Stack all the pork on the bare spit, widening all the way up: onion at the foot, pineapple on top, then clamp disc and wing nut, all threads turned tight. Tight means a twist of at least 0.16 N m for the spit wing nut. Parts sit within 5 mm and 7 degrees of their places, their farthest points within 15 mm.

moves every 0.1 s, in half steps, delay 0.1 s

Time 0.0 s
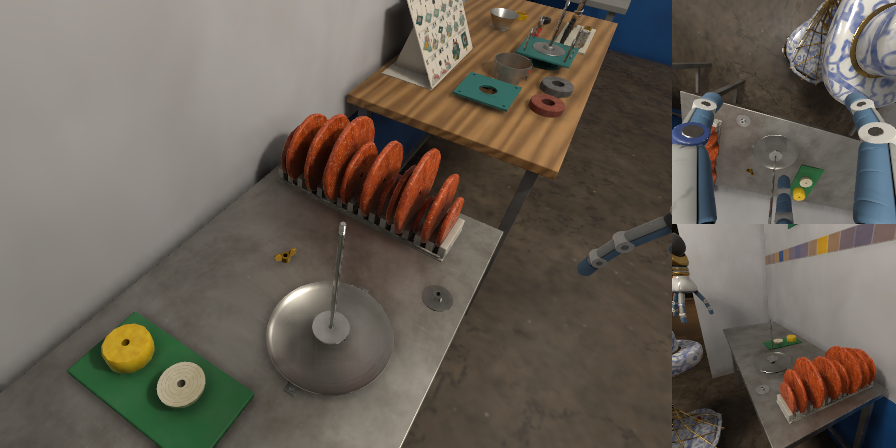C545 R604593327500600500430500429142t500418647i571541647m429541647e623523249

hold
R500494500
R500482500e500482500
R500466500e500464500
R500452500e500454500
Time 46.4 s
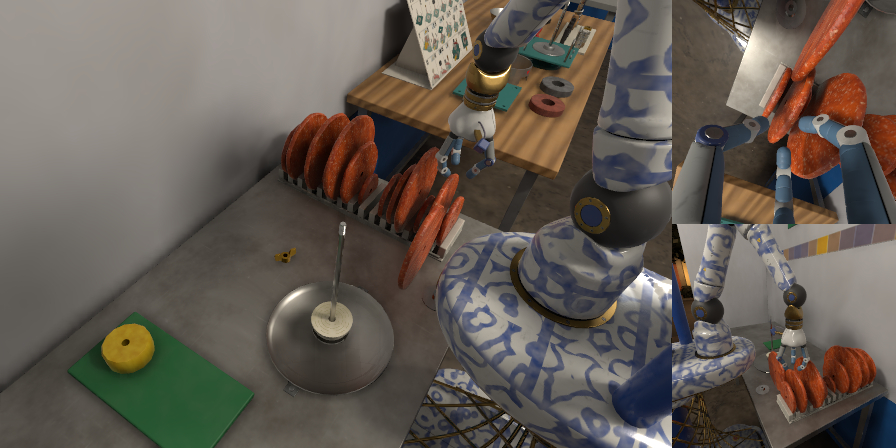C545 R577634433501600499417501555040t500472646i524514646m476514647e586508383

R489442506502500500500t500505500i496498500m505497500
R475436513502500502500
R454440528501500504500t500505500i496498500m504498500
R435448540503500507500t500503499i496498499m504498498
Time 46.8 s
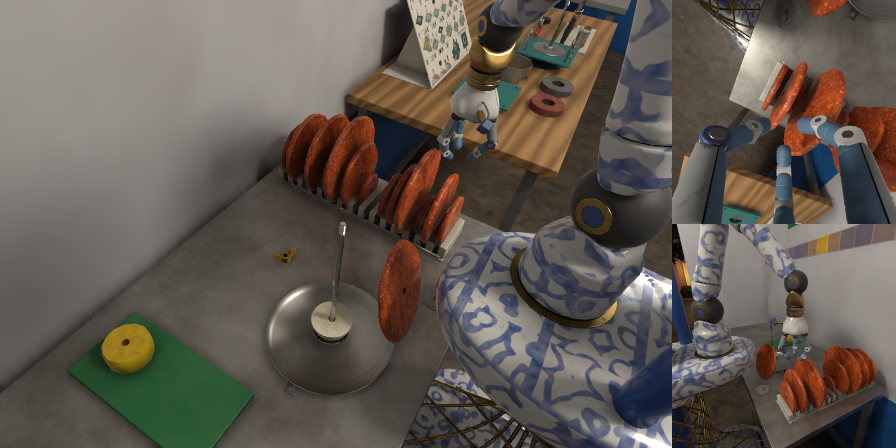C545 R574623434500600501417500555032t500476646i521513646m479512647e589506376

R419462551505500507500t500510496i487492494m513492494
R411474558506500509500t500502499i498499499m503498499
R408490563506500509500t500506498i493495497m508495497
R410502564506500509500t500496502i505503503m494504503
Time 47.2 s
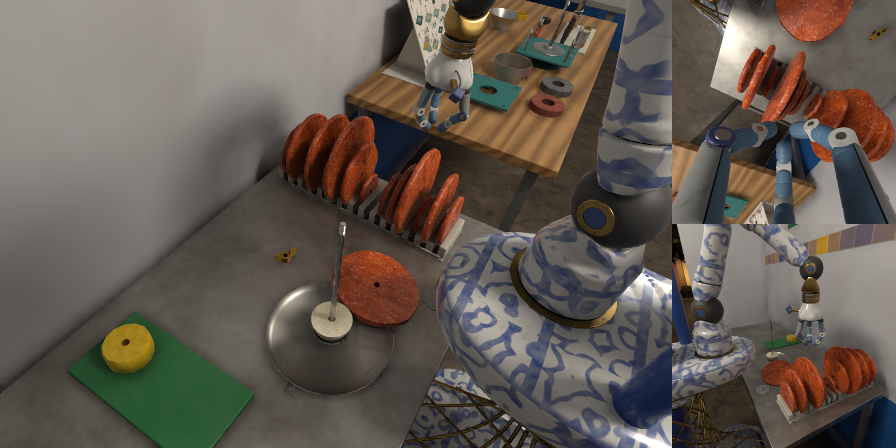C545 R559615444496600503417495555014t500483644i513508643m488507643e585507379

R413520556506498511500
R423534550508498512500t500496502i505503503
R442542537506500509500
R461540523505500507500
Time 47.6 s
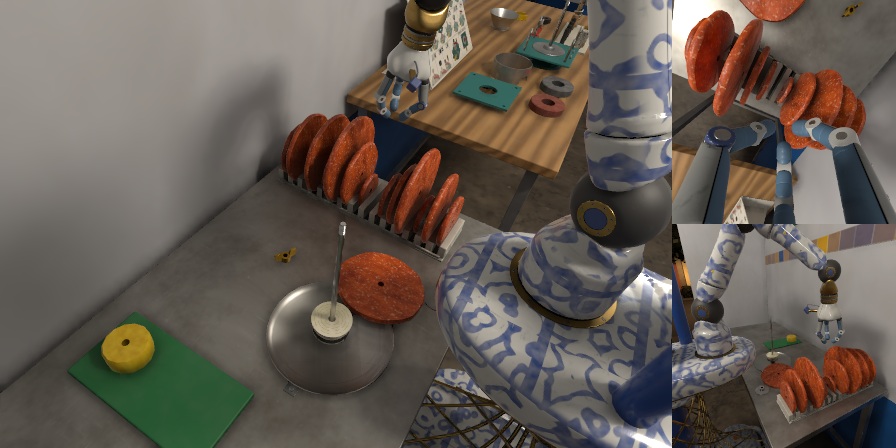C545 R541618457489599507417487554023t500480646i517510646m483510646e577513390

R480530510
R493516505503500505500
hold
R500502500
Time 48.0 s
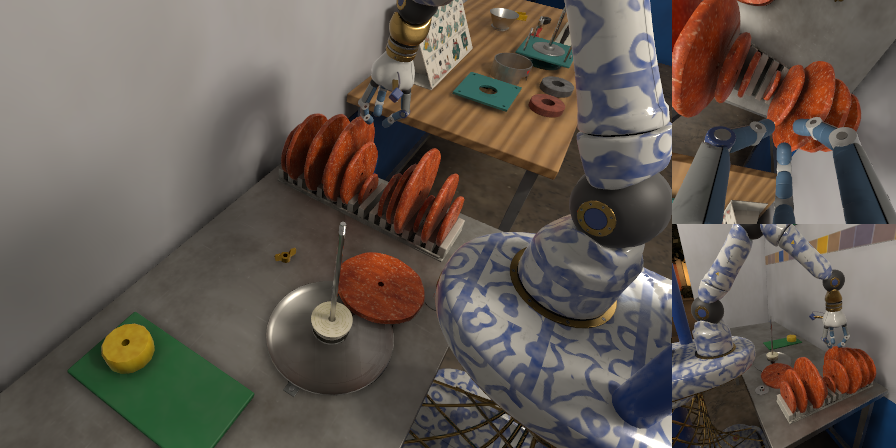C545 R535624460486599509417483554025t500479646i518510647m482510646e573517394

hold
R500500500
hold
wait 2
R500504500
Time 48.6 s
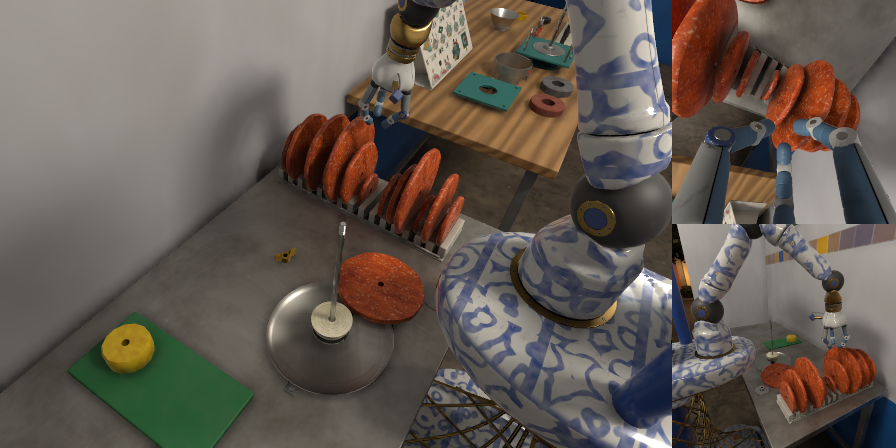C545 R535624460485598510417482554025t500479646i518510647m482510646e574517394

R502512500
R502524502
R502534502
R502546502
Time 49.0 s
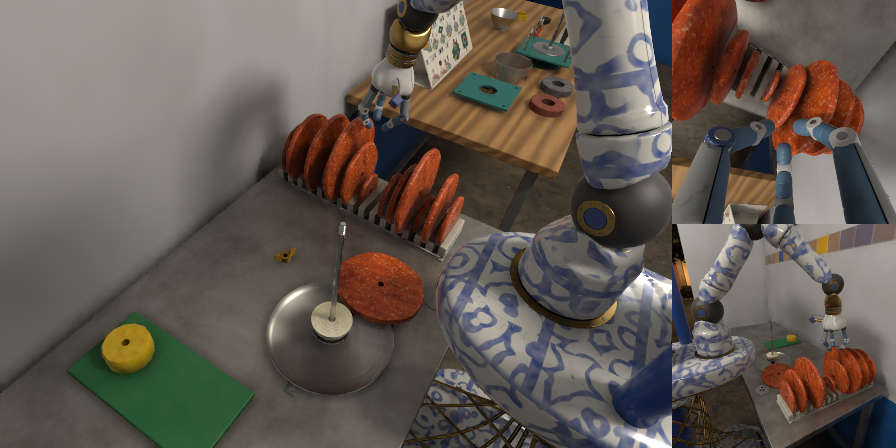C545 R535628461485598510417482554025t500479646i518510647m482510646e573518395

R502554500
R500558500
R500558500
R500558500
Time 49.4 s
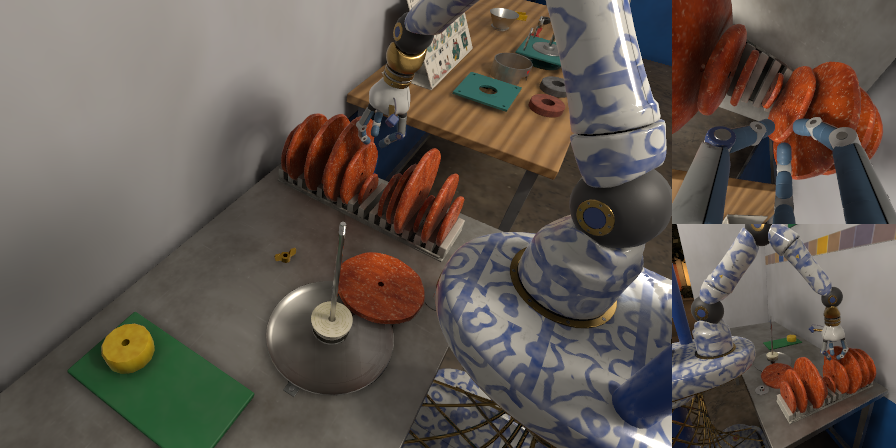C545 R535639461486598509417483554025t500479646i518510647m482510646e571522400

R500558500
R500558500
R502558500
R502558500
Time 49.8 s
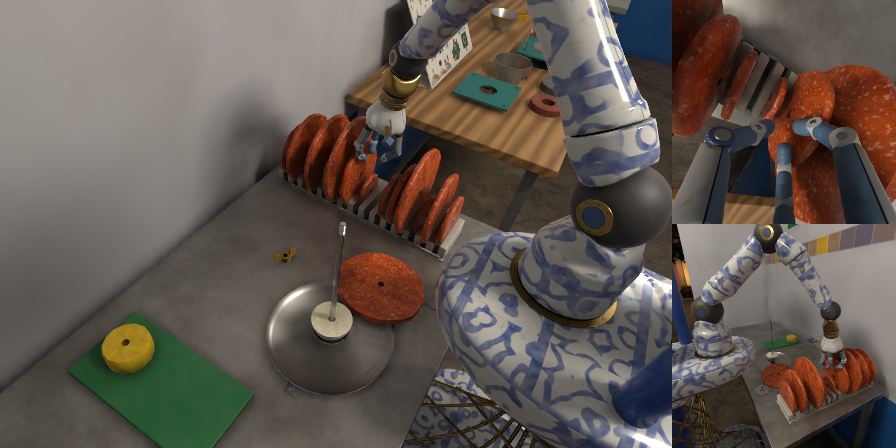C545 R535651461486598509417483554025t500479646i518510647m482510646e568528406

R500558498
R498554498
R500550500
R500540502
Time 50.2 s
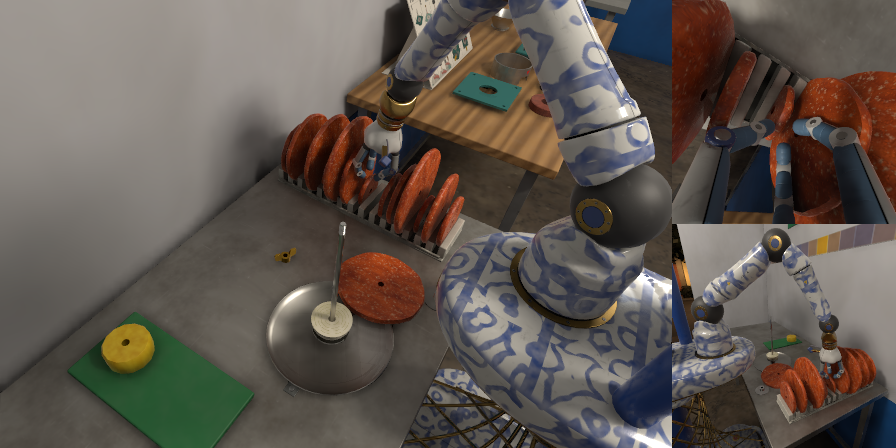C545 R536663460486598510417483554025t500479646i518510647m482510646e566535412

R500528502
R500524500500500500500t500498501m499502501
Rt500498501i497500500m502501501
R500508498i495499500m505499500
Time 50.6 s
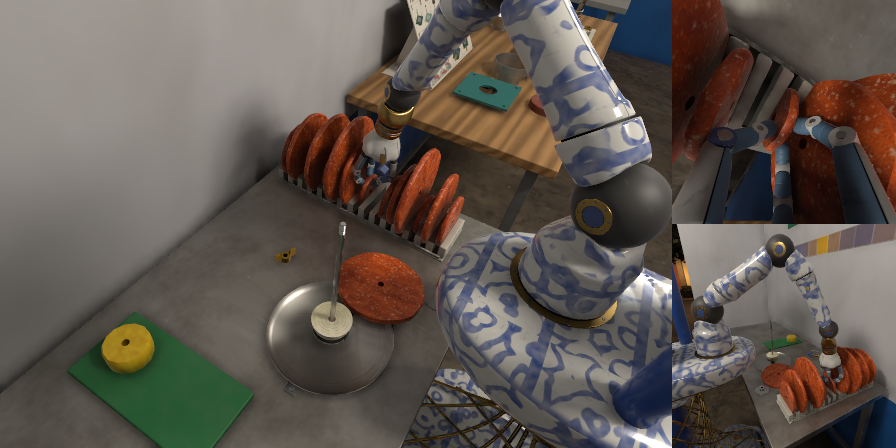C545 R536668461486598510418483554023t500481646i518509647m481509647e565539414

hold
Ri494499500m506499500
Ri494499500m506499500
Ri494498500m506498500
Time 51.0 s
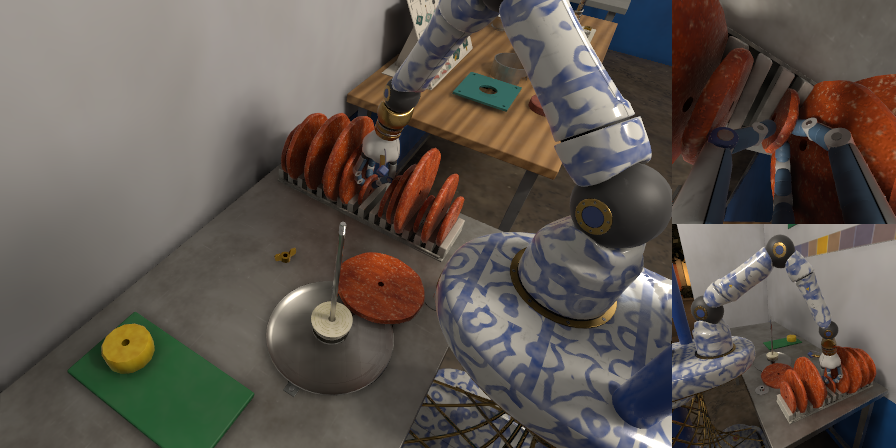C545 R536668461486599510417483554018t500481647i514507647m485507647e565539415

Ri494497499m506497499
Ri494497499m506497499
Ri494497499m506497499
Ri494497499m506497499
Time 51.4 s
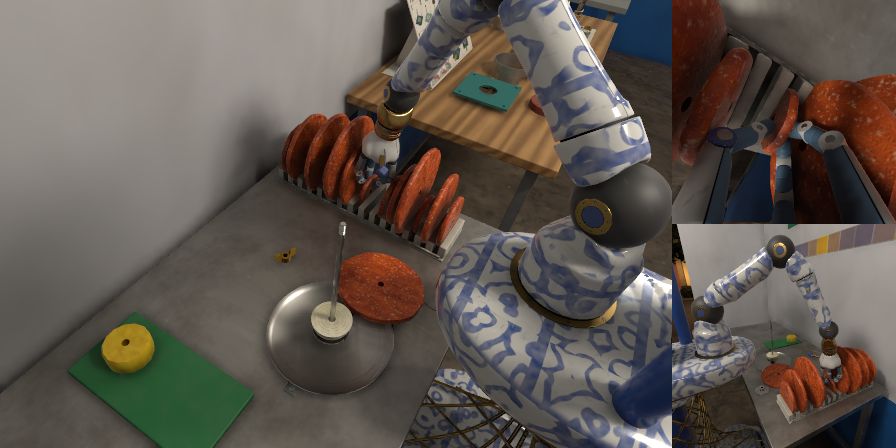C545 R535668461486599510417483554012t500480647i509506647m490505647e565539415

Rt500502499i498498498m503498498
Rt500509496i490493493m511493493
Rt500517492i481488485m519488485
Rt500521489i476485480m524485480
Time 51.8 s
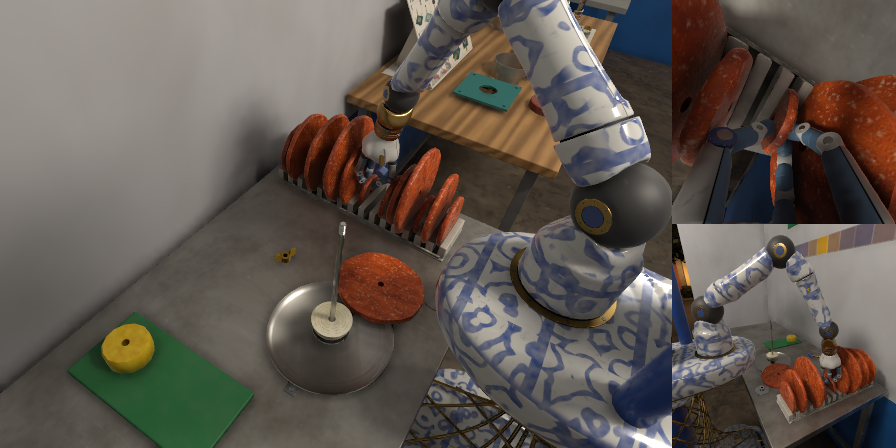C545 R535669461486599510417483554007t500481646i506505646m494505647e565539415

Ri477486481
hold
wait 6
R500494500
R500486500
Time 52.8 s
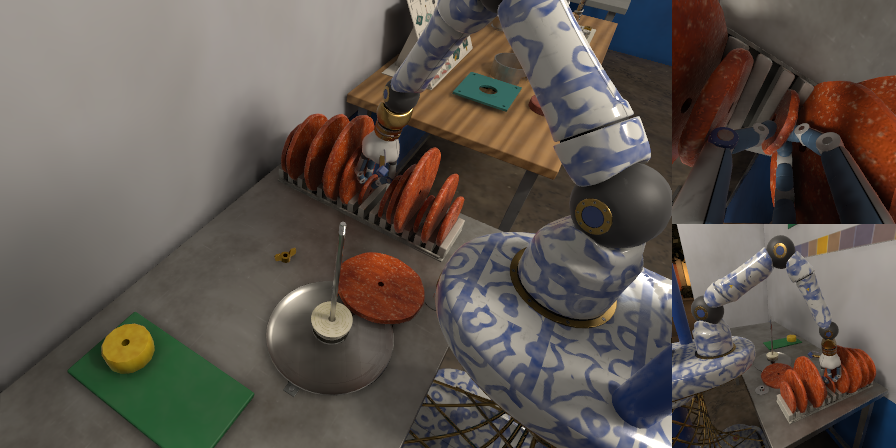C545 R535669461486599509417483554005t500482646i505504646m495504646e565539415

R502474498
R502464498
R500452500
R500442502
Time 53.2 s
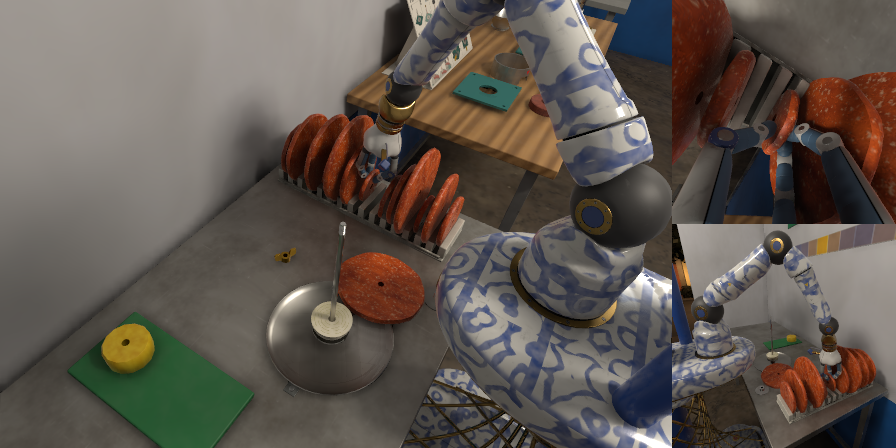C545 R536663461486599510417483554005t500482646i505504645m495504646e566536413

R500430500
R499420496
R491416486
R481414472
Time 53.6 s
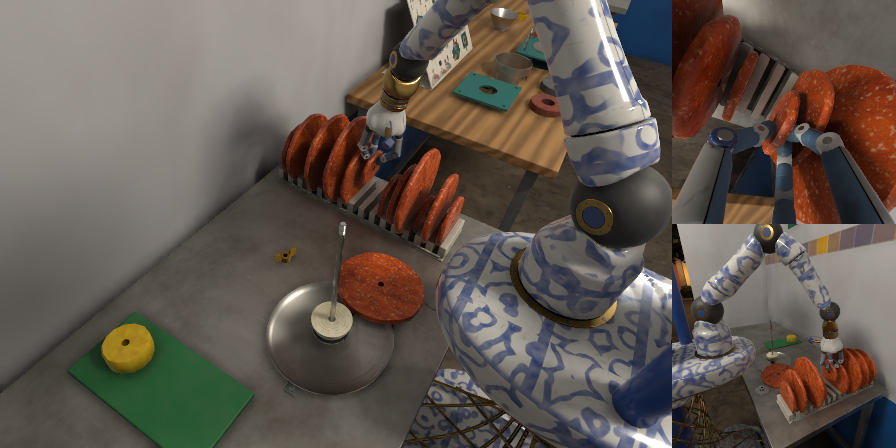C545 R535648460486598510418482554005t500482646i505504645m495504645e569528406

R468416453
R461420439498498502500
R458426433496490509500
R462430433492484519500
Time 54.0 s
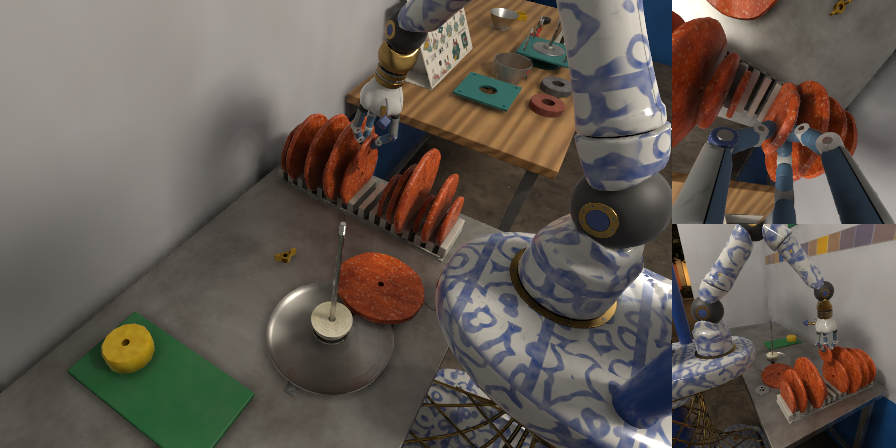C545 R528631450484598509417482553005t500482646i505504645m495504645e570518393

R470432437489474526500
R472434444485468534500
R476436444484464538500
R479434443484464542500
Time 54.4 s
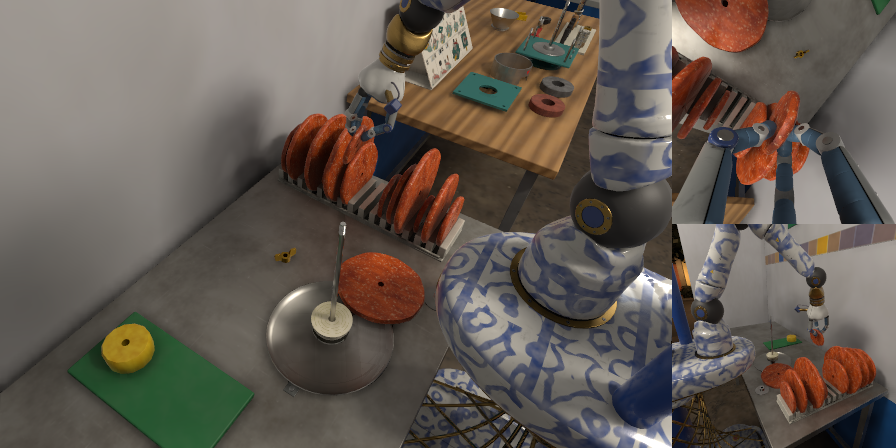C545 R521617437464593497413468539005t500482646i505504645m495504645e580511386

R479434441484462542500
R481436441484462542500
R483442444484462540500
R484446446484462542500
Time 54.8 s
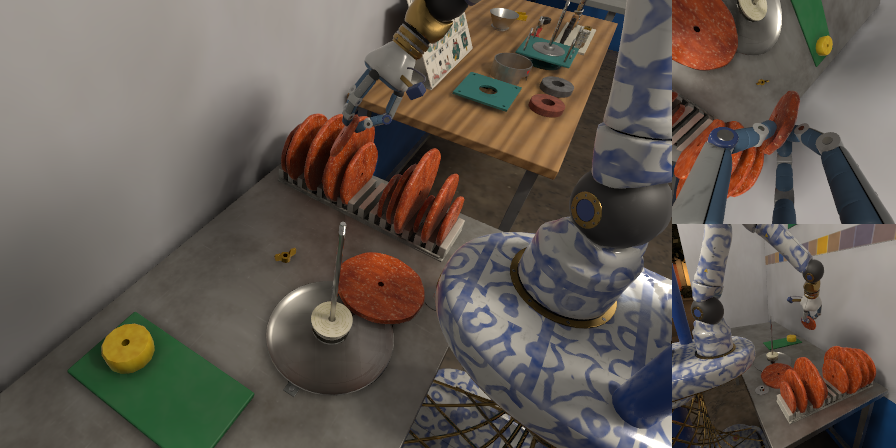C545 R517603423444579476418447521005t500482646i505504645m495504645e588508383

R486452448482462541500
R485456450482462541500
R485462450484462542500e497518538
R485470452483464544500e493522546
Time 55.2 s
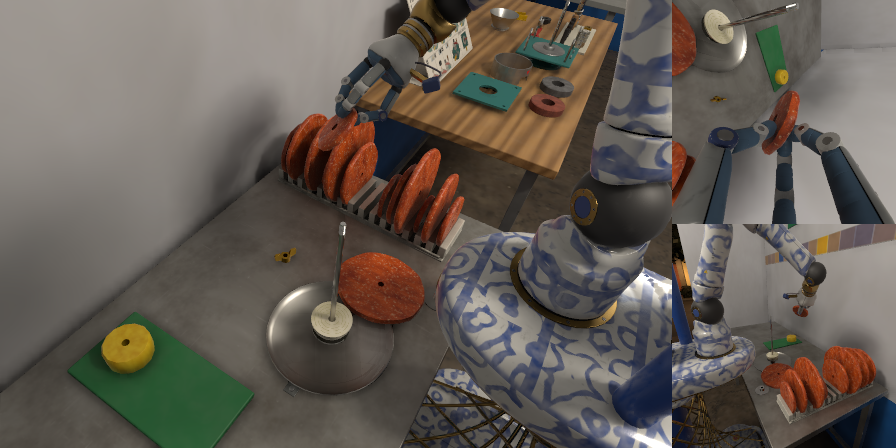C545 R513593411434558452432427507005t500482646i505504645m495504645e591509386

R485478452483462544500
R485484454484462542500
R485494454484464540500
R483502454484464540500
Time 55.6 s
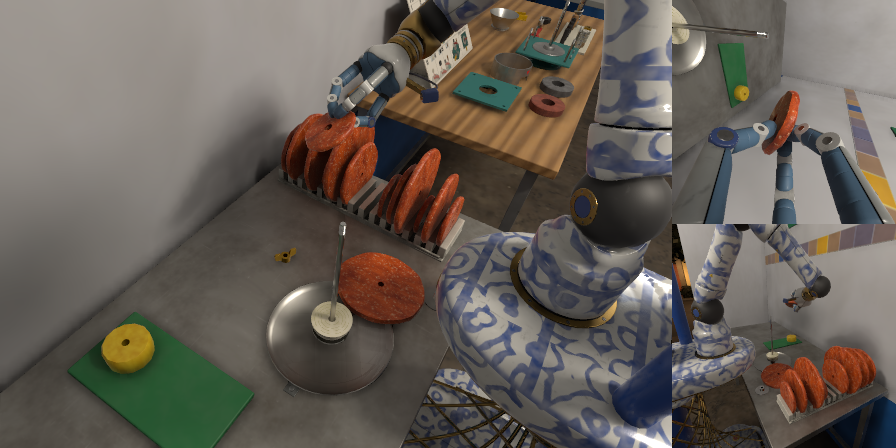C545 R510588401437531429455411500005t500482646i505504645m495504645e589514396

R481514460484464540500
R481526464484464538500
R482536468484466538500
R483544472485468536500
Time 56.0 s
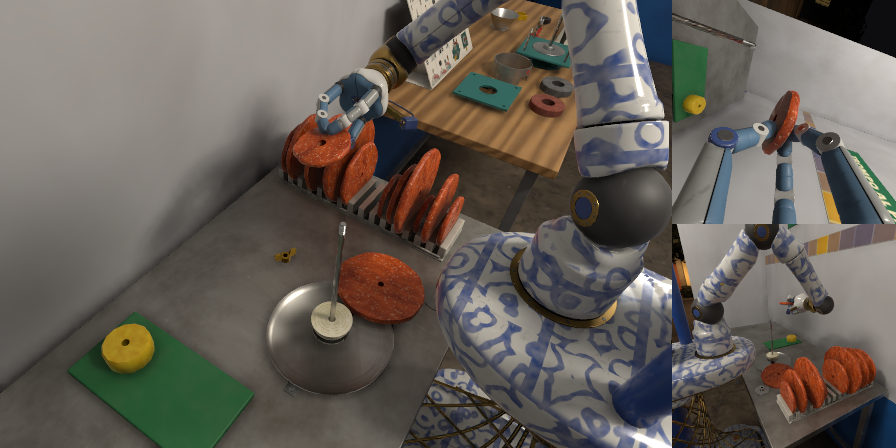C545 R506591392453507412482402502005t500482646i505504645m495504645e583527412

R485546481488472530500
R486540487491480523500
R492528490495488513500
R497516495499494506500
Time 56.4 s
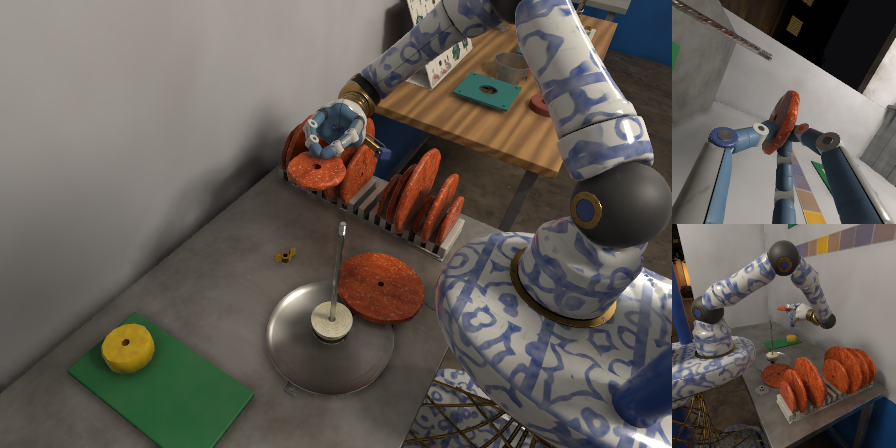C545 R503599388470491405501400509005t500482646i505504645m495504645e574545423

hold
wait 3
R500500500
hold
hold
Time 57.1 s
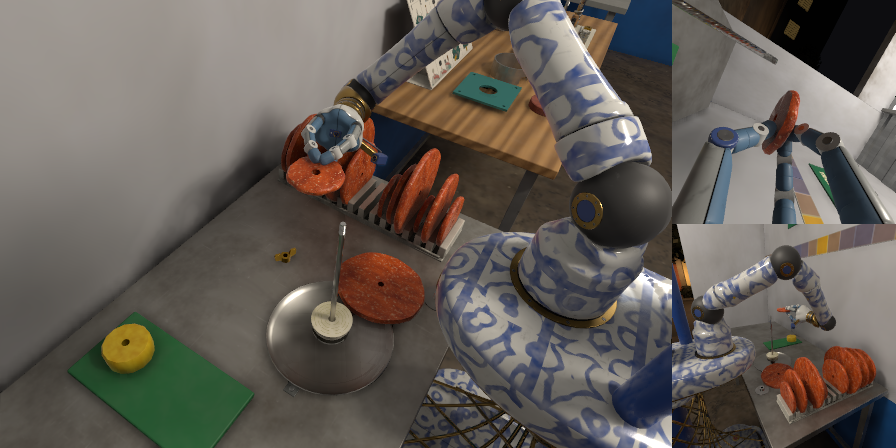C545 R503601387471491405502400509005t500482646i505504645m495504645e573548424

hold
R508500489
R519500475
R533500456500500502500
R542500441
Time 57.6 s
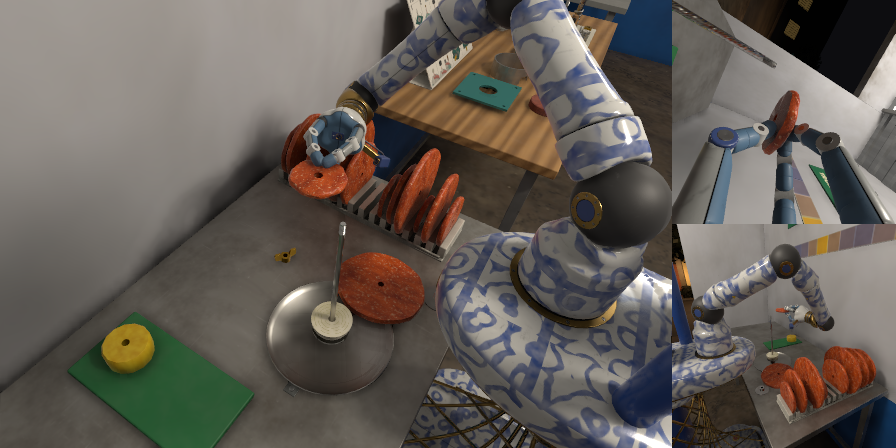C545 R505601385471491405502400509005t500482646i505504645m495504645e574547424

R543502439
R539506448
R525506466
R511506484
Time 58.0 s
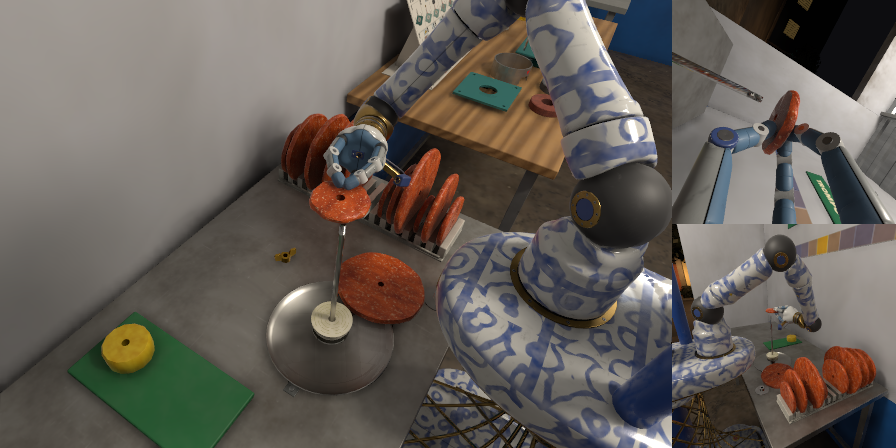C545 R513601373471491405503400509005t500482646i505504645m495504645e578542422

R503504494
hold
hold
hold
hold
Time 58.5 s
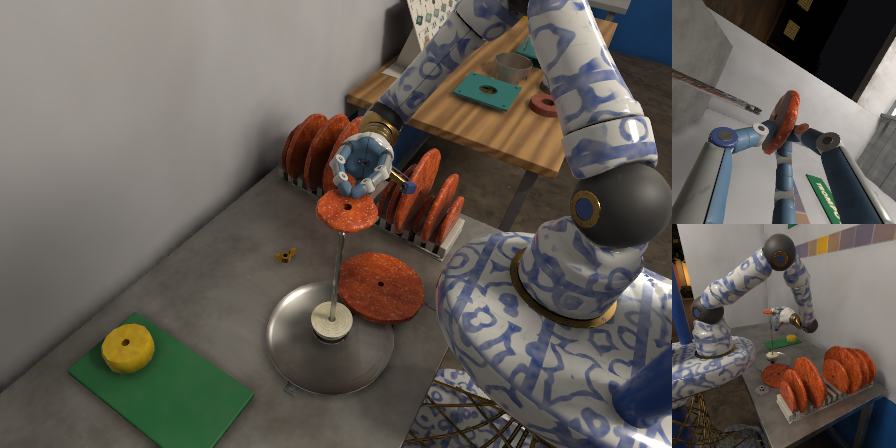C545 R515602371471491405503400509005t500482646i505504645m495504645e578542422

R500502500
R498504500
R496508499500500498500
R496512497
R496514497
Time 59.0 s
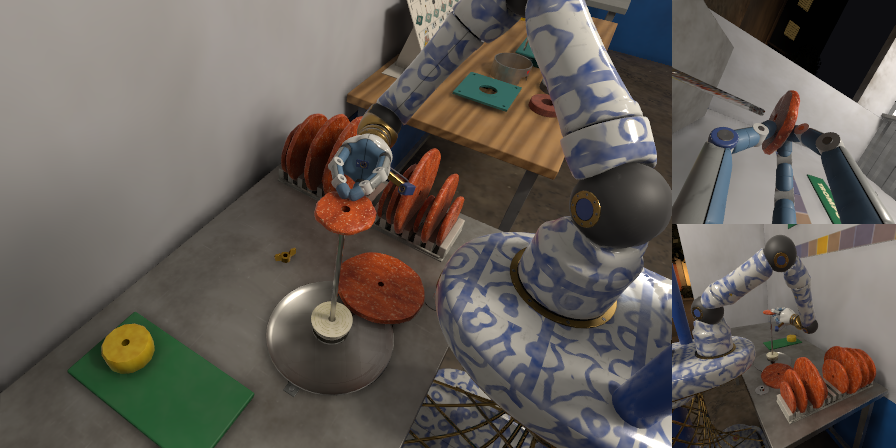C545 R514604371471491405502400509005t500482646i505504645m495504645e577542422

R496512497502500498500
R498512498
R500514498
R500510500504500499500
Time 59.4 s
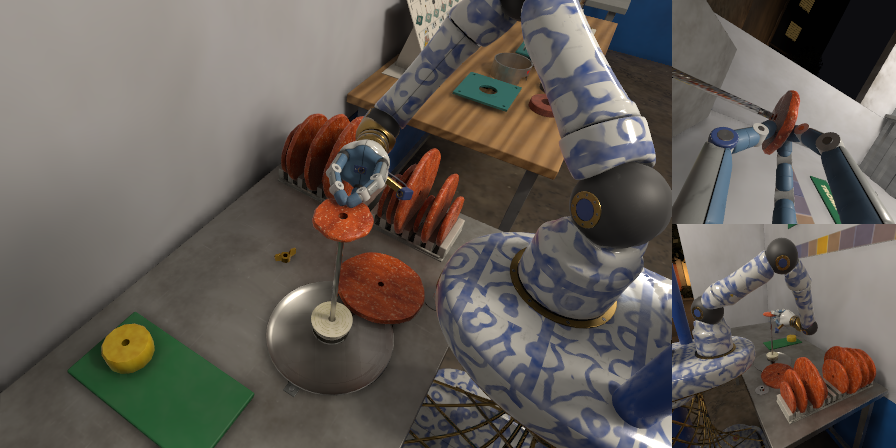C545 R514607370471492405501400508005t500482646i505504645m495504645e576544423

R500504500511500498500
R500502498517500495500
R498504498524500492500
R498506498526500491500m522486482
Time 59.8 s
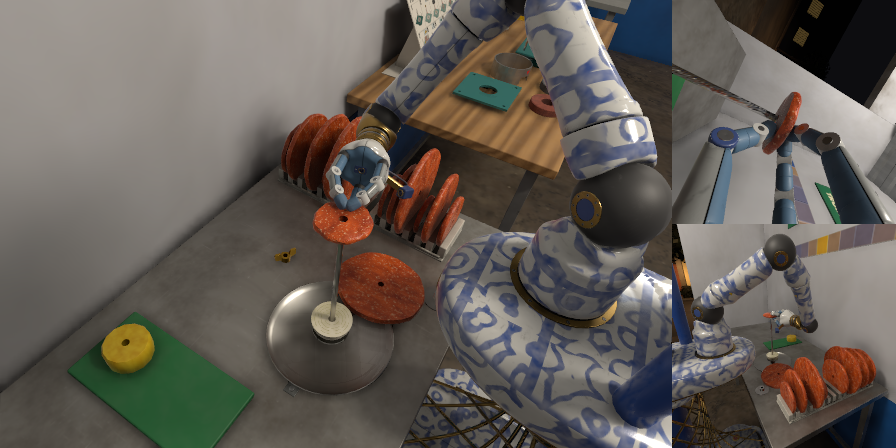C545 R514608370471501404499400499004t500482646i505504645m495504645e576541421

R498506498526500493500
R498506498522500494500
R498506500517500495500e495472473
R500504500
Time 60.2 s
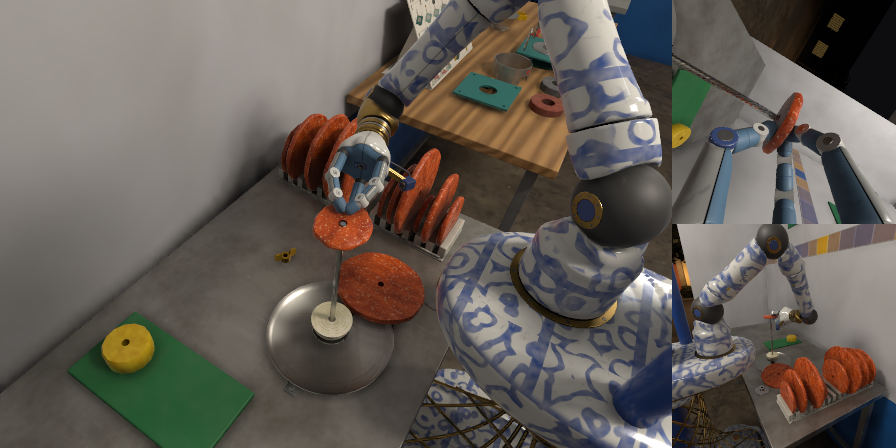C545 R514609370472518406494402483005t500482646i505504645m495504645e576533415

hold
hold
Rt500515493i483489488m517489488
Rt500505498i494496497m506496497
Rt500499500i501500500m499500500
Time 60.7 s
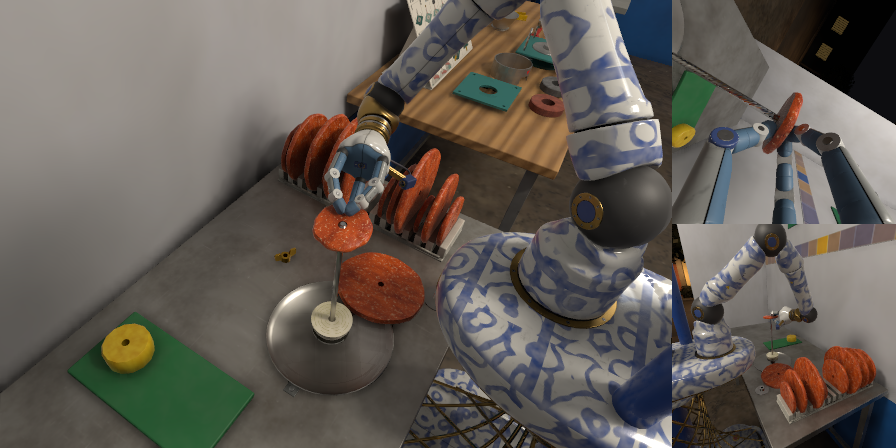C545 R514609370472520406493402481005t500482646i505504645m495504645e576531413

Ri501501500m499501500
Rt500499499i501501499m499501499
Rt500498499i502501499m498501499
Rt500494500i506503500m494503500
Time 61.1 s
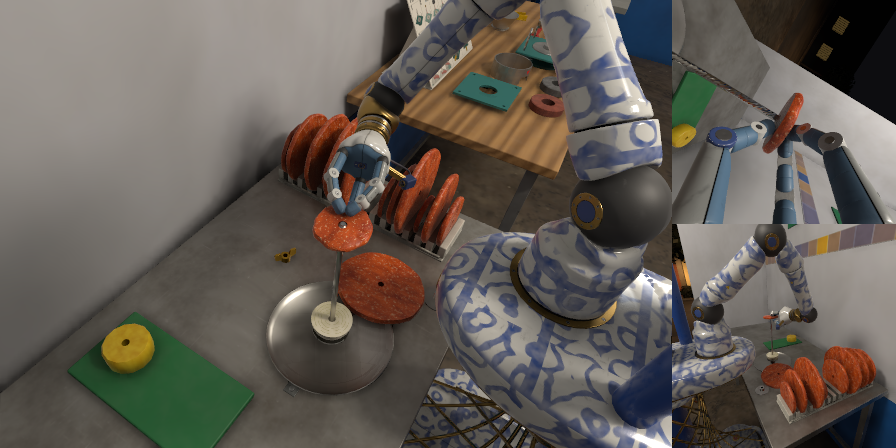C545 R514610370472520406493402481010t500480646i507506646m493506646e576531413

Rt500488500i517508501m485507501
Rt500484501i522510501m480510501
Rt500482500i521511501m479511501
Rt500486500i516508500m484509500
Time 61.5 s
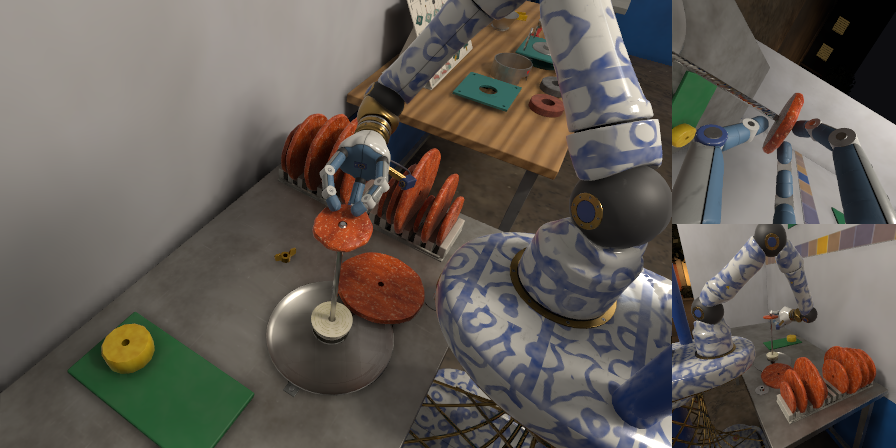C545 R514610370472521406493402481035t500469646i520512646m481511646e576531413

Rt500493500i509505500
Rt500499500
Rt500503500m498501500
hold
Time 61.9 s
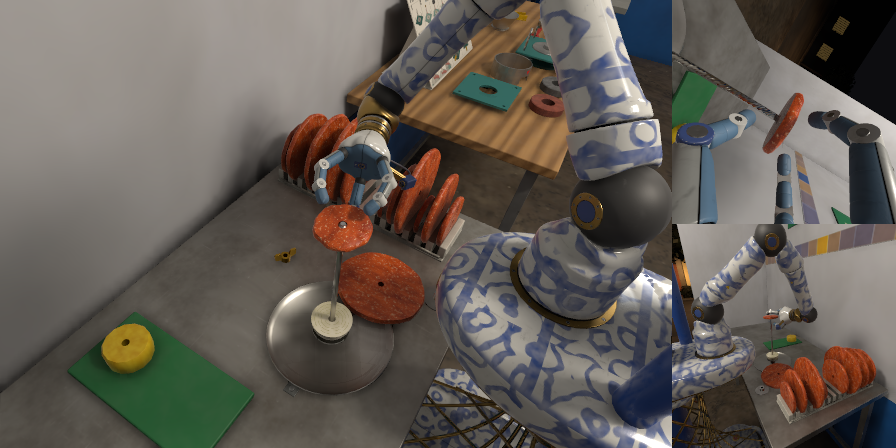C545 R514610370472521406493402481066t500457647i535520646m465520646e576531413

hold
R500502500502500500500
R500502500509500498500
R500500502515500495500
R500498500520500494500
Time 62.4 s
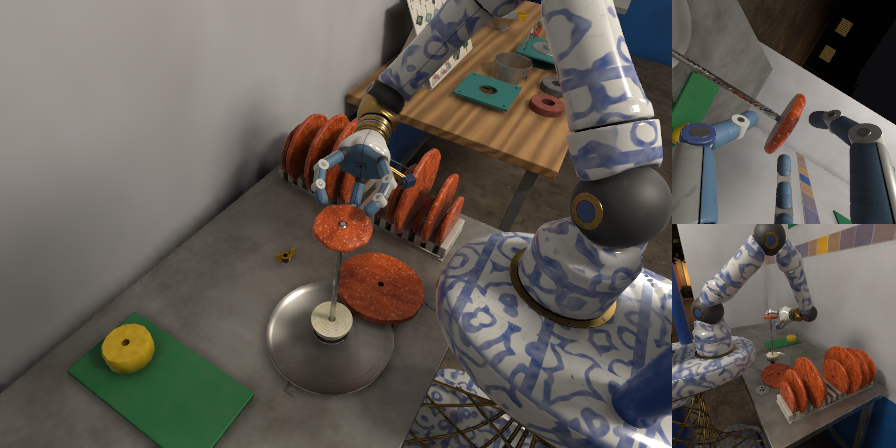C545 R514610370472525407492403477065t500459646i535520646m465520646e576530412

R500498500524500492500
R502496500528500493500
R500496500530500492500
R500496500530500492500
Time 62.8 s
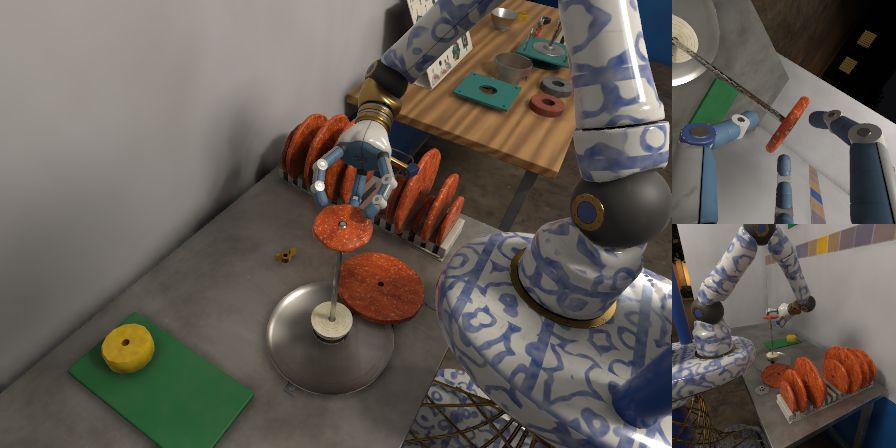C545 R514610371474542413487409460065t500459646i535520646m465520646e577523404

R498496498533500490500
R501494496534500490500
R499494496534498490500
R499494494534498490500
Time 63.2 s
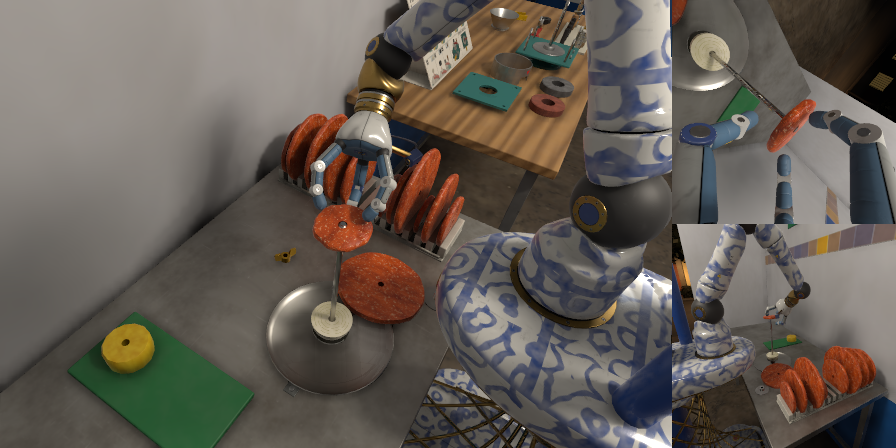C545 R514610371477563426481422440065t500459646i535520646m465520646e578514392

R497494493534500490500
R498494489533500490500
R498494489530500492500
R496494489528500491500
